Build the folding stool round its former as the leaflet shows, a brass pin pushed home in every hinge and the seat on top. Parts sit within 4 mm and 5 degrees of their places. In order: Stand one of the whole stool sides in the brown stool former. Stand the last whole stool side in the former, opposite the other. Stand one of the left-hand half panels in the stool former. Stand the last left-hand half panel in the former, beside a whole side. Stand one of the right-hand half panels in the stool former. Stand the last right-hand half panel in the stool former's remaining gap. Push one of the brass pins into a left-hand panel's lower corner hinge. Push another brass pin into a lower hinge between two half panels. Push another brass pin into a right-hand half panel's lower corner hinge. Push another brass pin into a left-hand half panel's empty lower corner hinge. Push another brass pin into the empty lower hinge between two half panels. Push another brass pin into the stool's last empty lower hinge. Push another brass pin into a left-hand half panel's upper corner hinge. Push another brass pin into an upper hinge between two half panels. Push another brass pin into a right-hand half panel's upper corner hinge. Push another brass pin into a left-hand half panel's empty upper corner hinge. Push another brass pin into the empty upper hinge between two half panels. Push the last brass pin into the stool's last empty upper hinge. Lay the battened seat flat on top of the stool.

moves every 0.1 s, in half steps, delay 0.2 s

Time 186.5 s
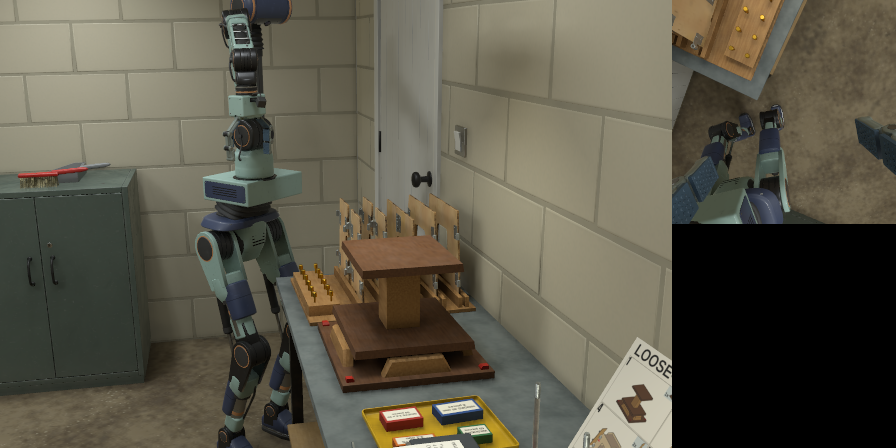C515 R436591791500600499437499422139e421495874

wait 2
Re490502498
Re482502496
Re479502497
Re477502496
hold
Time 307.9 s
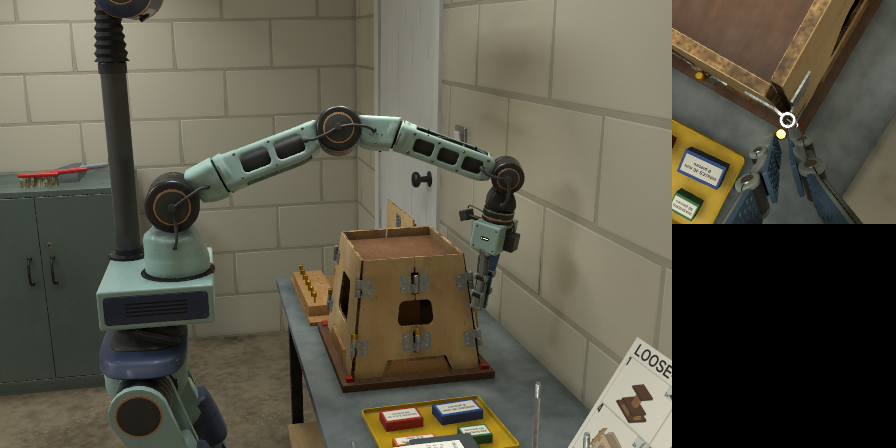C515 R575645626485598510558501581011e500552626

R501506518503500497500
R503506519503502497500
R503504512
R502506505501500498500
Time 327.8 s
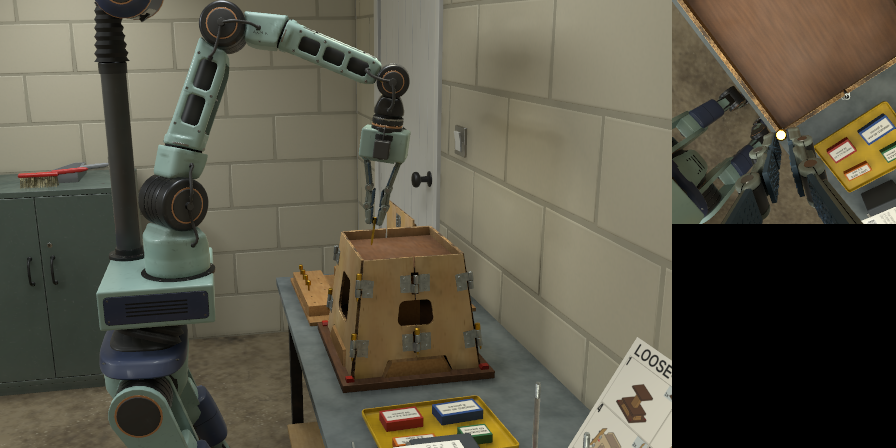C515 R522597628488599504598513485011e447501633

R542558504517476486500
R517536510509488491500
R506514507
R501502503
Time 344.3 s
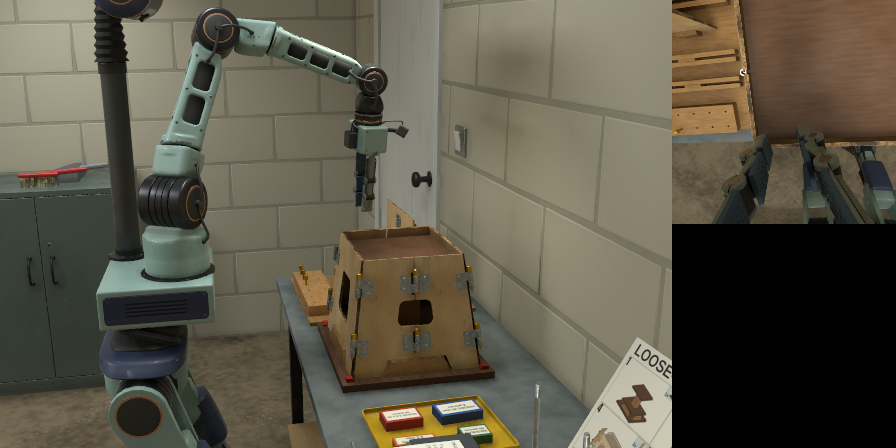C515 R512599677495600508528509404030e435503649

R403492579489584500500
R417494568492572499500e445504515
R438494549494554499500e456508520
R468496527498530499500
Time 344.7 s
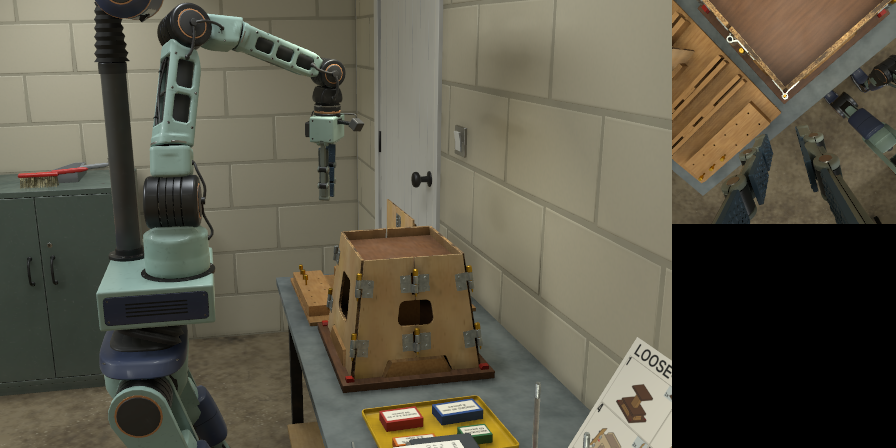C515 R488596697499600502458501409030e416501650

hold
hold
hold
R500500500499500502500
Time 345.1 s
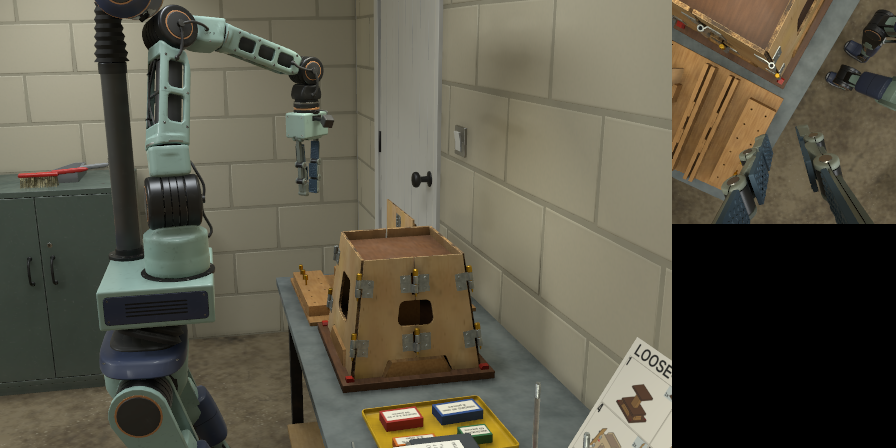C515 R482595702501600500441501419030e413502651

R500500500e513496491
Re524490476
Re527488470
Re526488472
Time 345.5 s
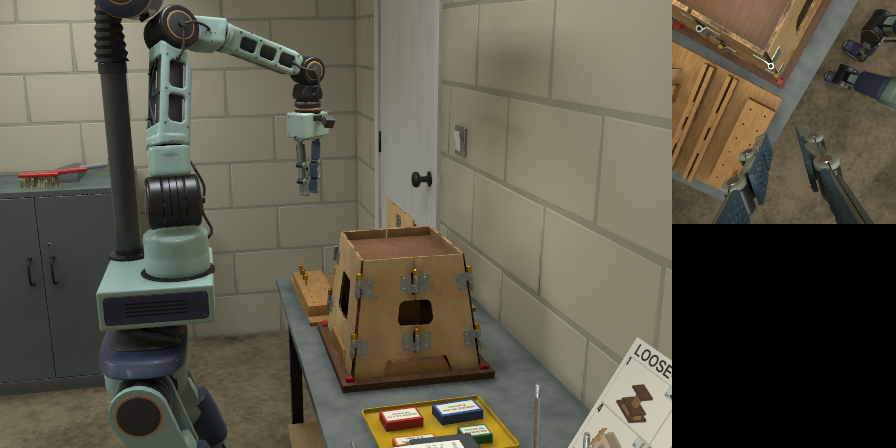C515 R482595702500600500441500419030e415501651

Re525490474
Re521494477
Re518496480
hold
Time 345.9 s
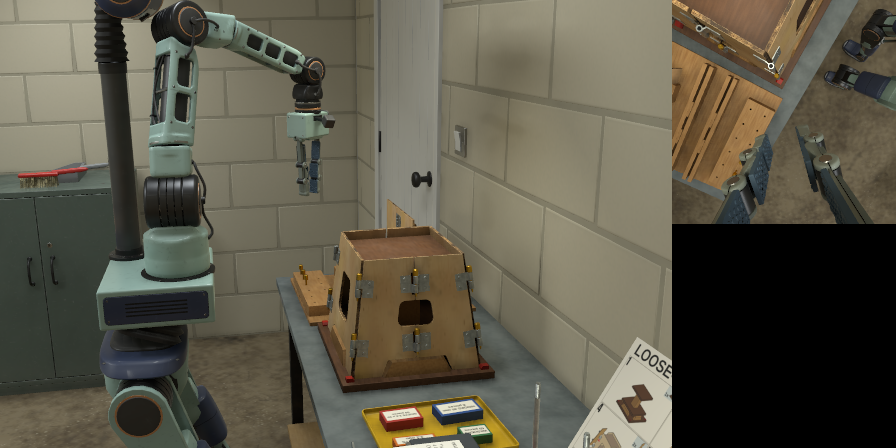C515 R482595702500600500441500419030e420499645

hold
hold
B500501500
B500504500
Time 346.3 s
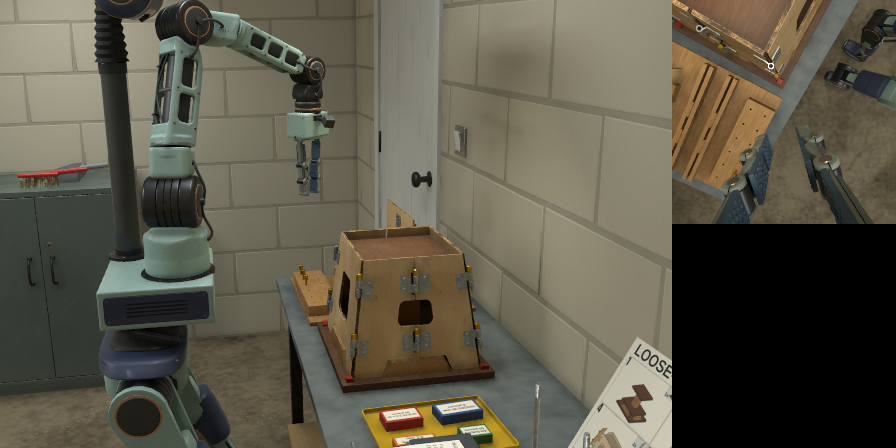C515 R482595702500600500441500419030e423499642

B500509500
B500515500
B500519500
B500523500
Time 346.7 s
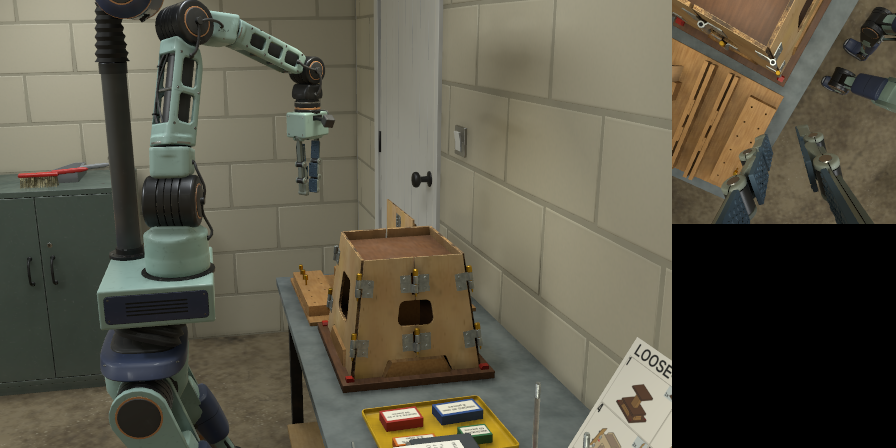C515 R482595705500600500441500419030e422499646

B500526500
B500530500
B500532500
B500534499
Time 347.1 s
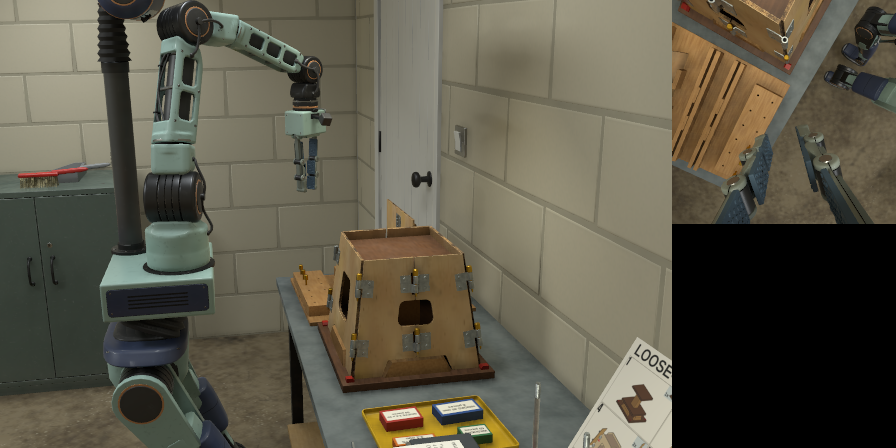C515 R480595716500600500441500419030e420499657

B500536499
B500537500
B500537500
B500537500
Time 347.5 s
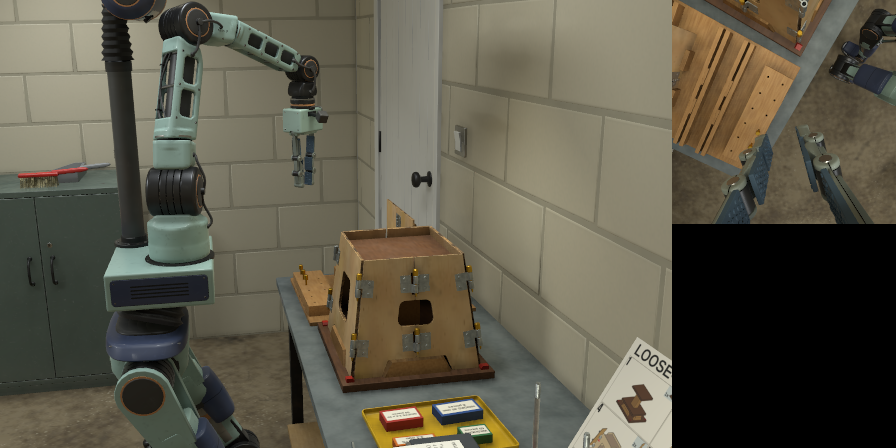C515 R478595730500600500441500419030e418499668

B500535500
B500533500
B500531500
B500529500
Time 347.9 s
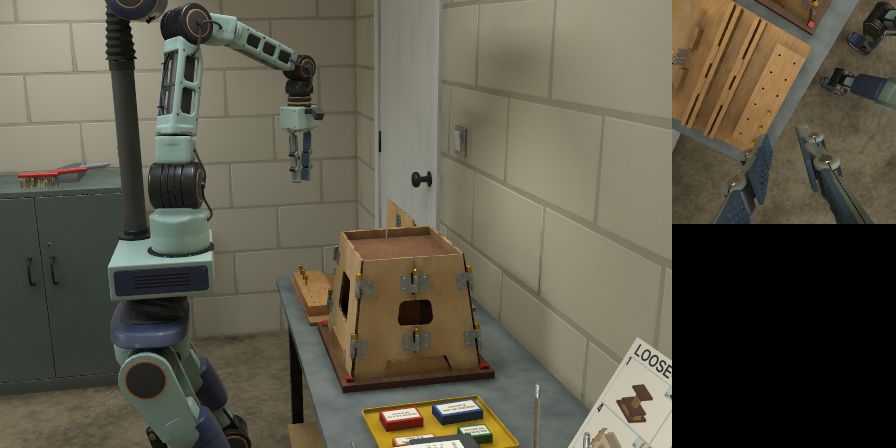C515 R475595745500600500441500419030e416499684

B500526500
B500521499
B500517499
B500512500
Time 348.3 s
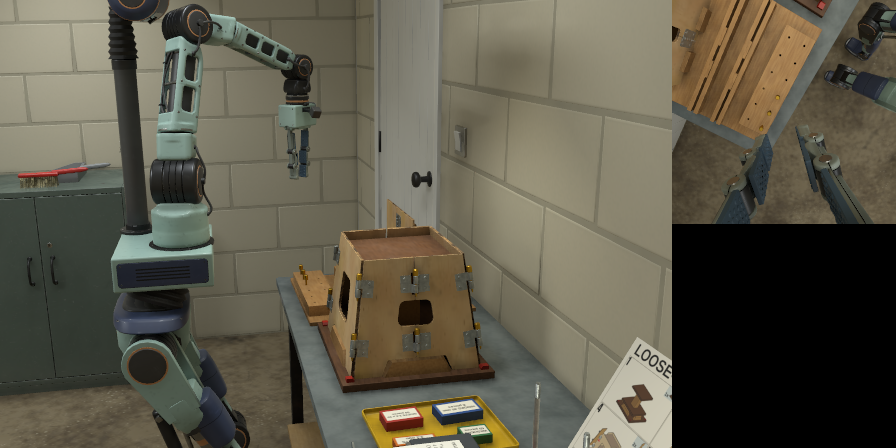C515 R473595757500600500441500419030e414499697

B500508500
hold
hold
hold
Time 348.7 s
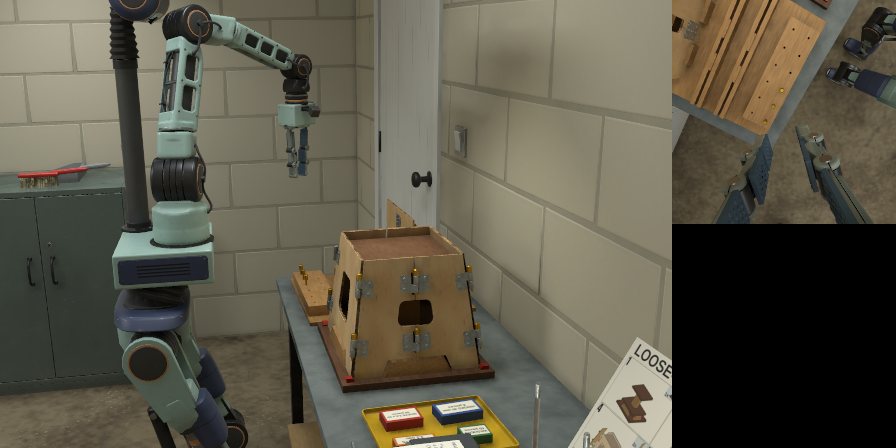C515 R473595762500600500441500419030e413499703

R498530499496502494500
R498566499491502487500
R496596498487502481500
R496614498487504476500
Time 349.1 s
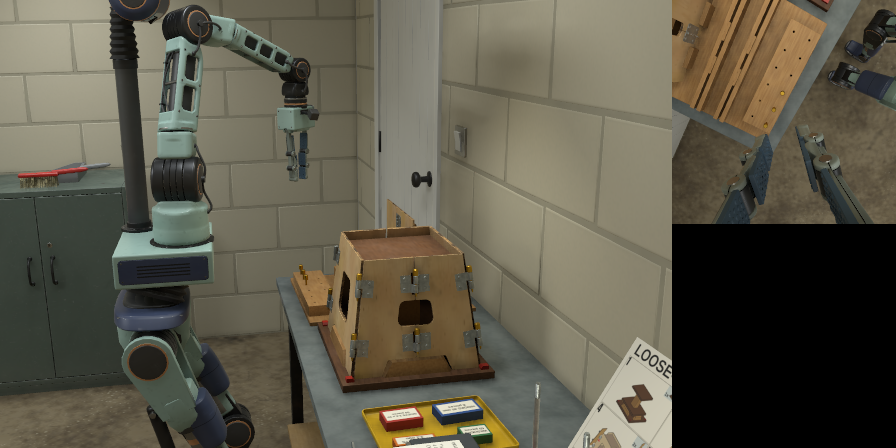C515 R473602761504600497441500420030e412500705

R499622497487502476500
R500622500488500479500
R502620501490500484500e478556591
R503622499491498487500
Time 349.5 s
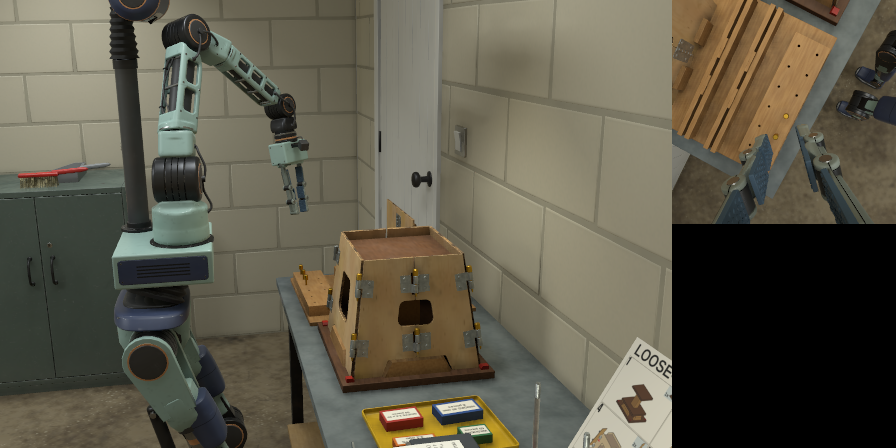C515 R472628761519597486439501420030e408507721

R504620500493496490500
R504616500494496493500
R503596499
R500570500501498498500
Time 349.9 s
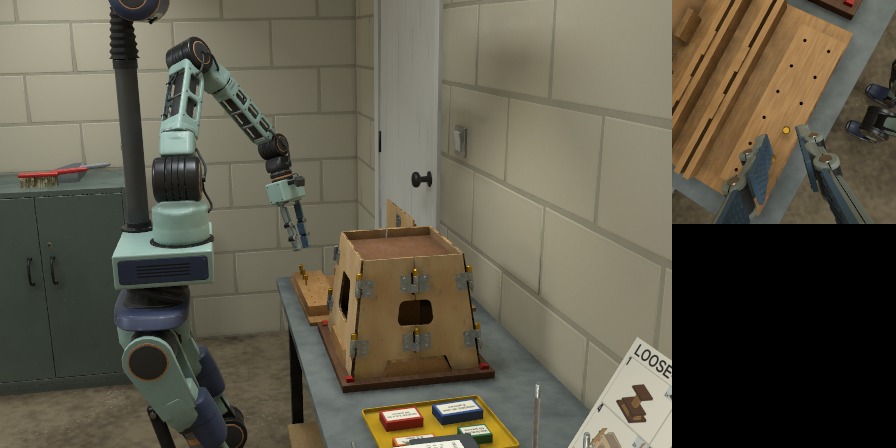C515 R473654761527594480441499419030e407522741

R500538500
hold
hold
R500498500500500500500
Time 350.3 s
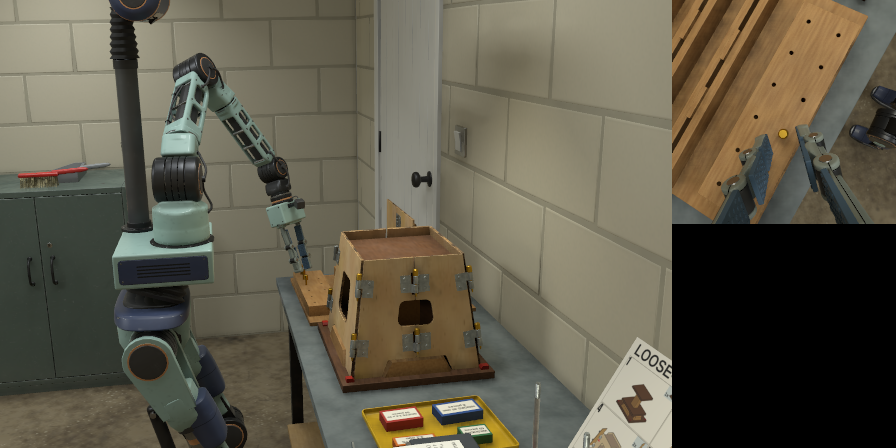C515 R473664761528594480441500419030e408529746

hold
R500502500
R500514500
R500526500
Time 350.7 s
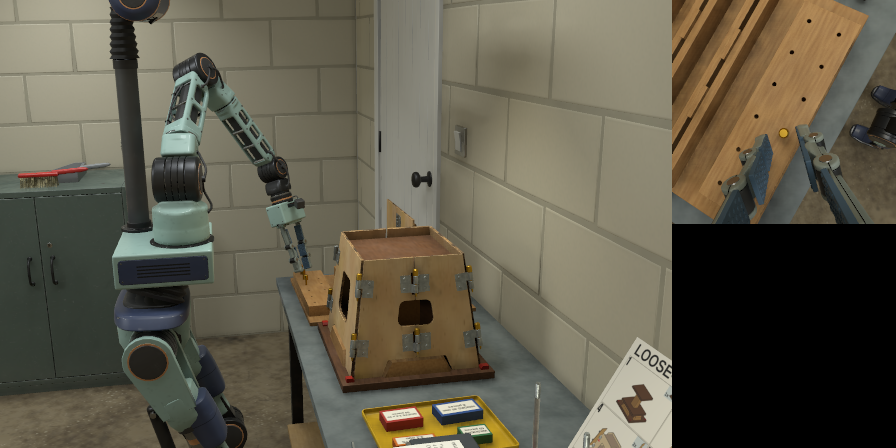C515 R473664761528594480441500419030e408528746

R500532500499500497500
R498528499499500497470
R497516501
hold
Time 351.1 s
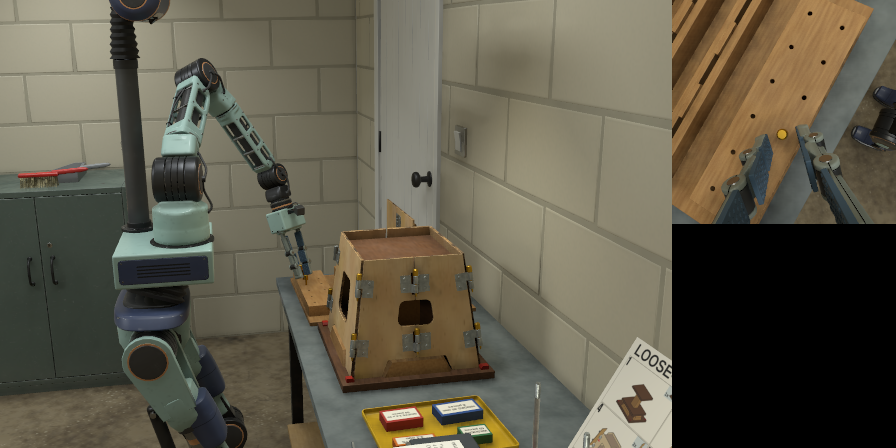C515 R473670761529594479442500419030e408532748

hold
hold
hold
R501496498
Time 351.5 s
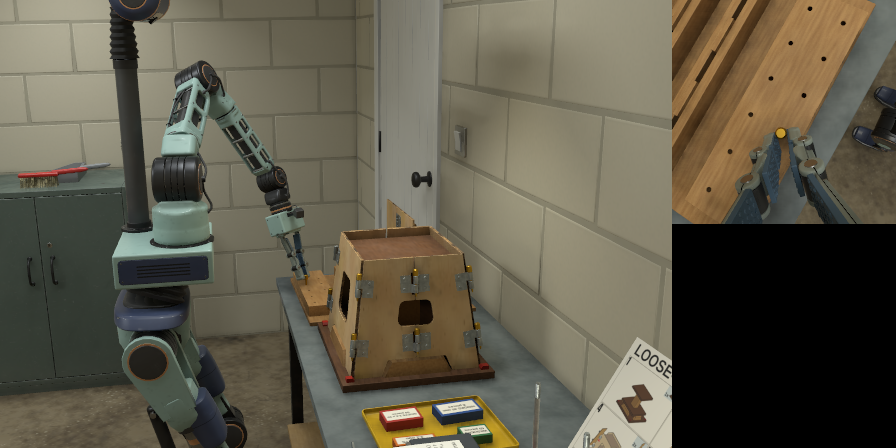C515 R473671761529594480442500419011e408534750

R500470500
R503440499
R517428488505508504500
R540430474508518506500
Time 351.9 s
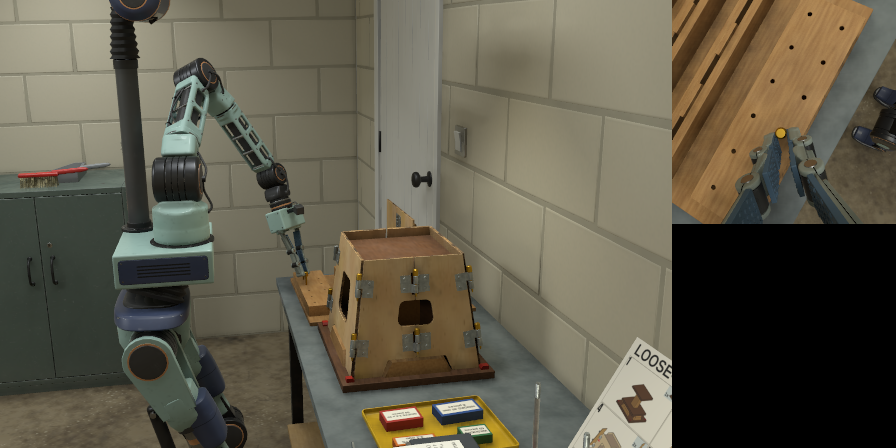C515 R473664761529594480442500419011e407529746

R568442461511532509500
R591448449515542511500
R603454448515544511500
R606454449512542508500
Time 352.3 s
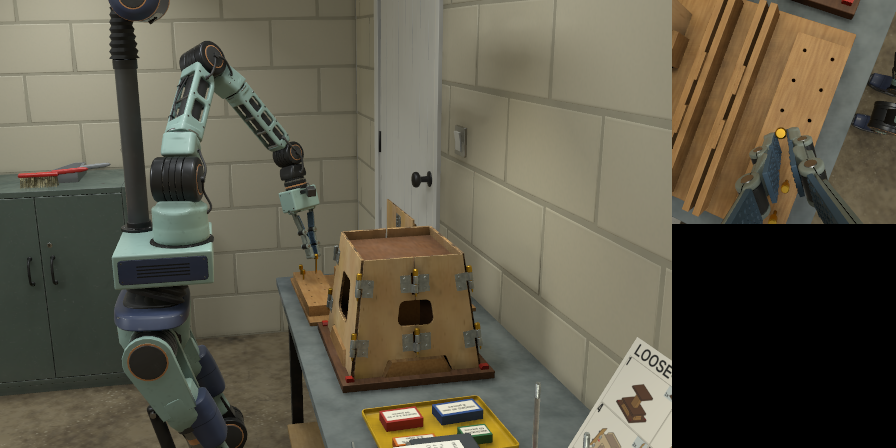C515 R487651753519597483425503434011e420519736

R607452452509540504500
R607450452506542501500
R605450449504542500500
R601450447504542502500
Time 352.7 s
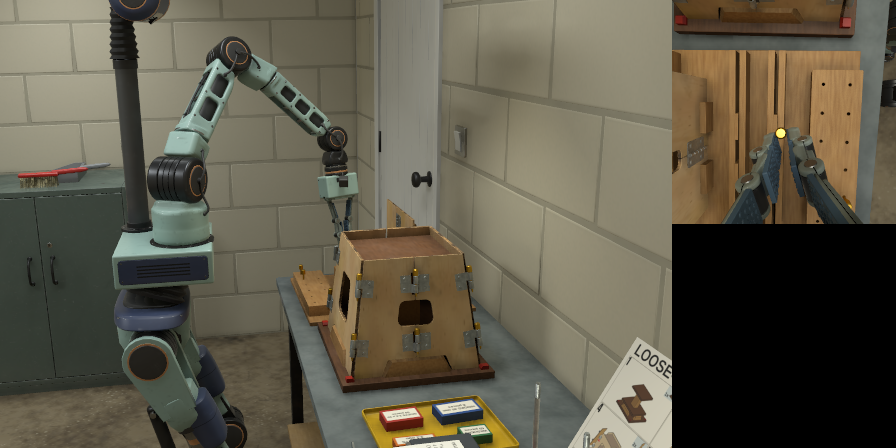C515 R507641743510599486410503457011e432518731

R602448445504544502500
R600448444504544500500
R601444447503542497500
R603442448502540495500
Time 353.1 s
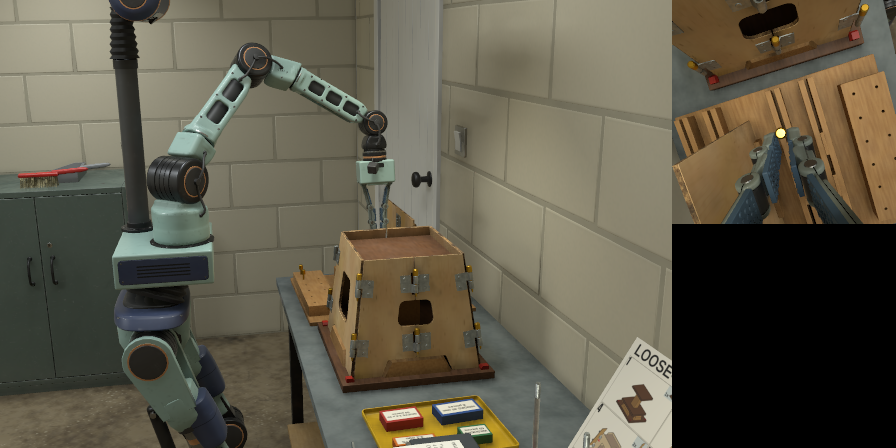C515 R532629730503599487400502494011e450524726

R602444445503542493500
R596446438502546495500
R581452427502550501500
R567462420499552508500
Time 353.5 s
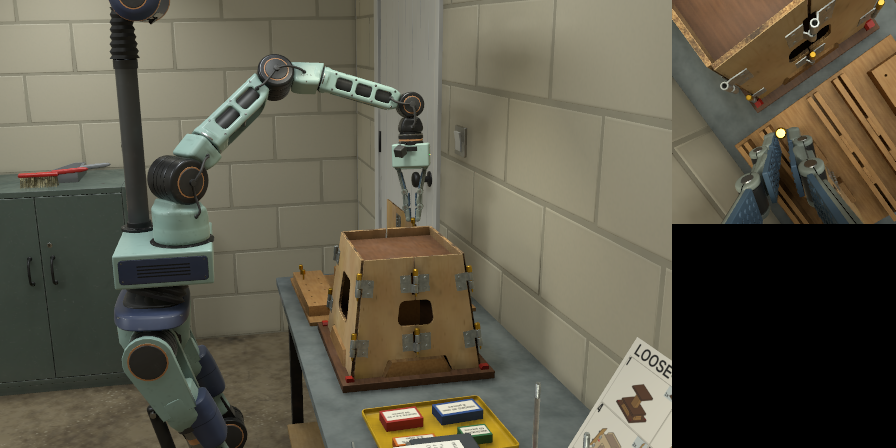C515 R552618719502599488403505522011e461530722

R542482422496544509500
R519502434496532509500
R505506460498518505500
R502504486
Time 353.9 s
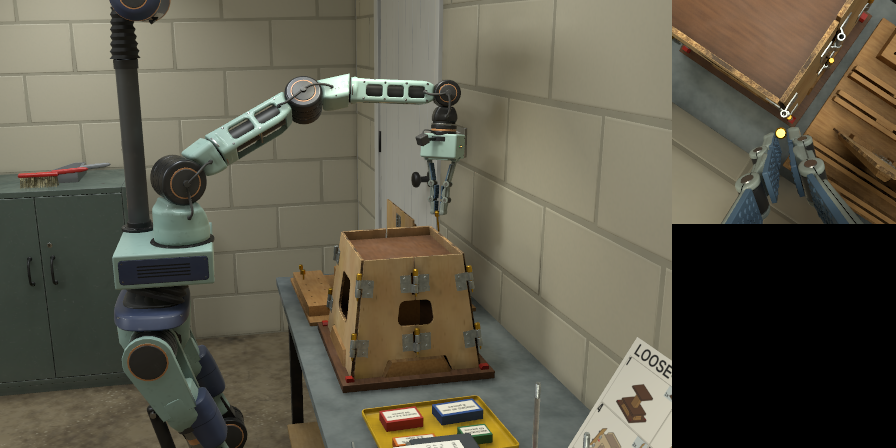C515 R564612701491599487417500556011e482545707

R500502500497500501500
hold
R500500500
hold
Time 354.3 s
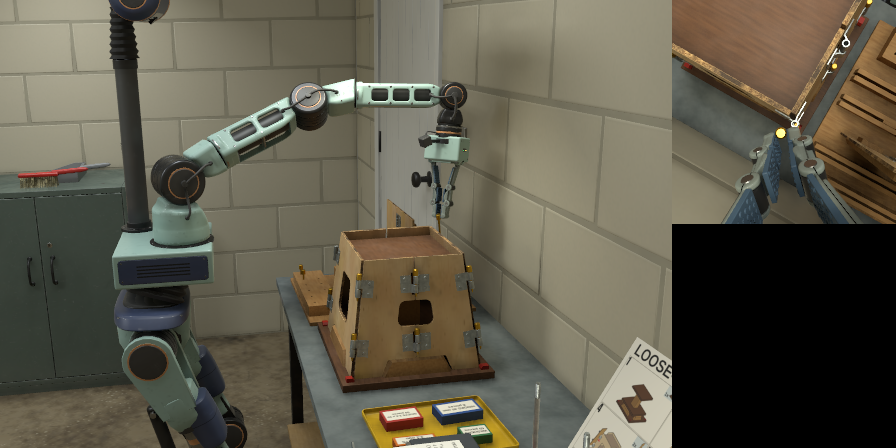C515 R564612699490598486419500558011e483547705

R493502501
R484506502502502501500
R479504502
R482504501
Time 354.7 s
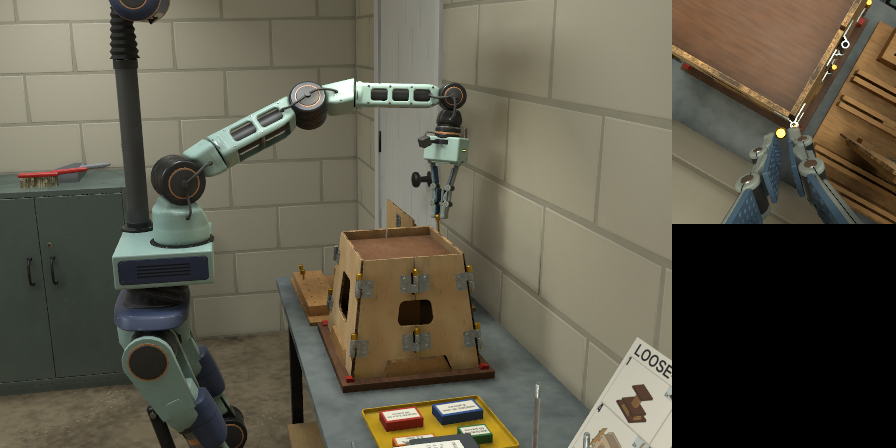C515 R563613699490598486419500558011e482546706

R490506502
R498508504500500500500
R502510501
R502510501
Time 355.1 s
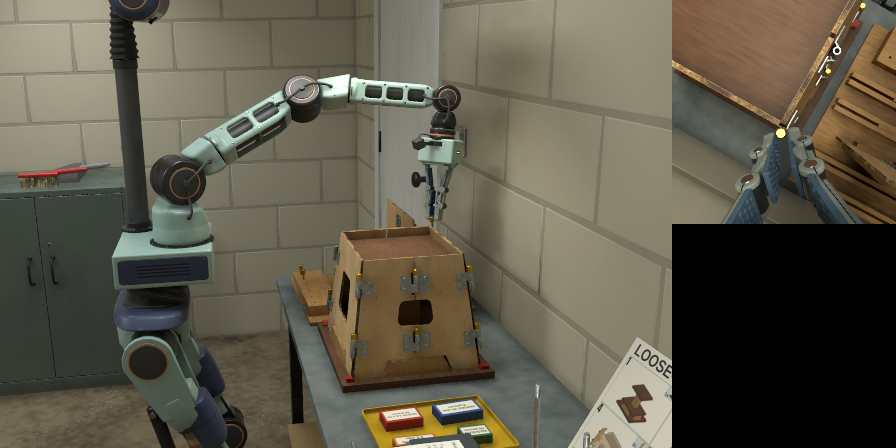C515 R560614700489599487419499559011e479542709

R500506500
R500502500
hold
hold
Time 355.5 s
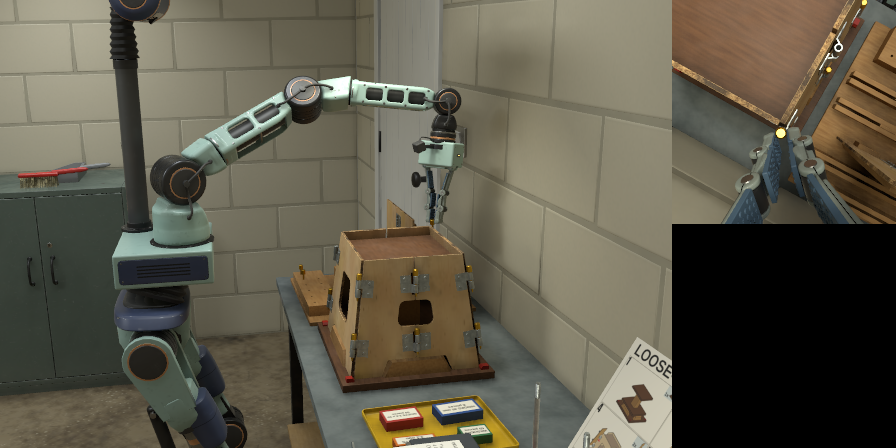C515 R560616700489599487419499559011e479543709

R499508502
R499514502
R498516504
R499514502
R501514503
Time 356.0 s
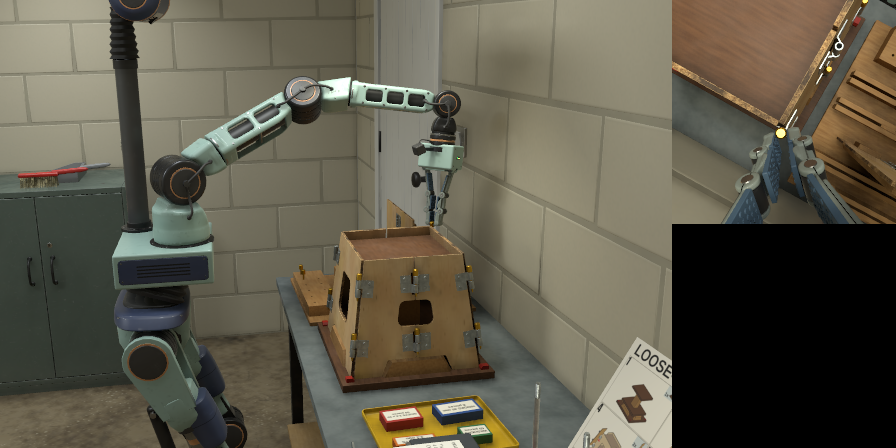C515 R560618700489599487419499559011e479543710

R501514503
hold
hold
hold
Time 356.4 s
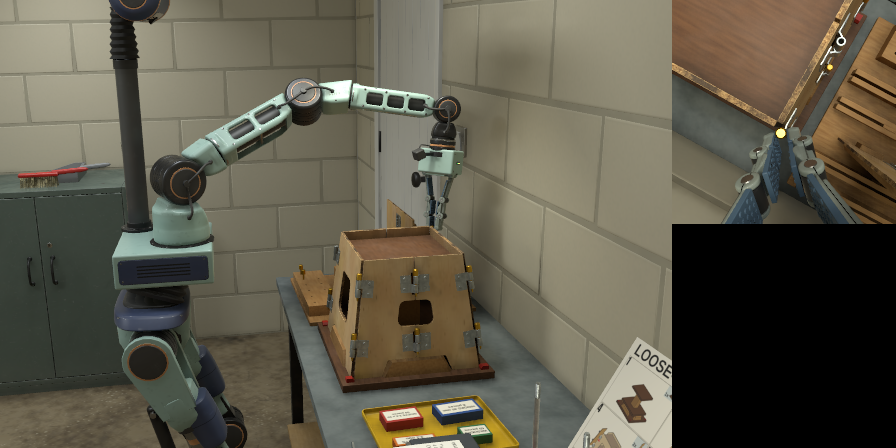C515 R560621701489599487419499559011e480544710

R501510503
R503520503
R503524503
R503520503
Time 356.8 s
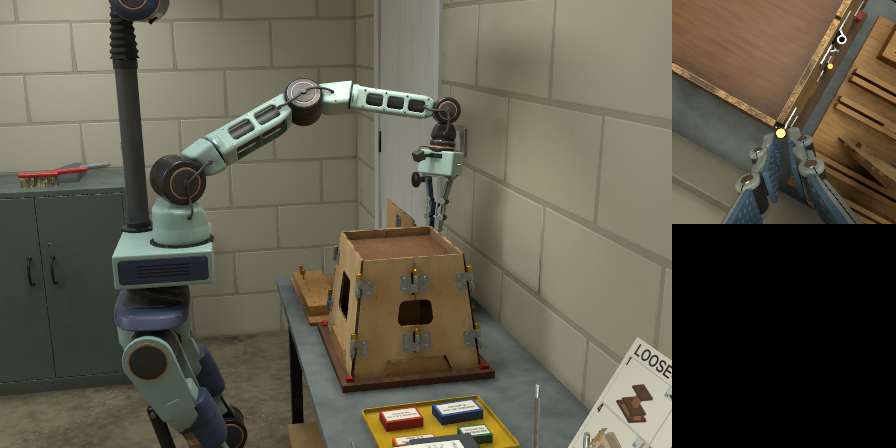C515 R560623701489599487419499559011e480545710

R501516503
R502510501500500500510
R502506501500500500509
hold
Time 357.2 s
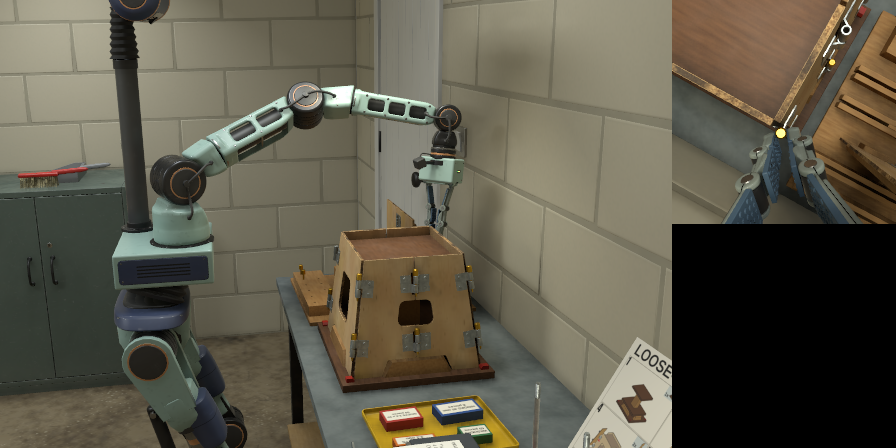C515 R561626702489599487419499559011e481547711

hold
R499496502
R503478512501498498500
R503464528501496498500
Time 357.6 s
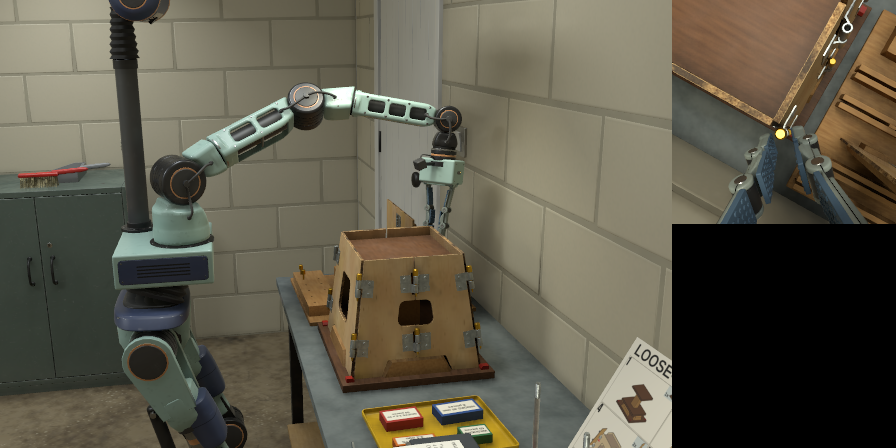C515 R561626702489599487419499559020e481547711

R483480556499488497500e473486536
R457510580498480495500
R424528584495478498500
R401536574493478501503
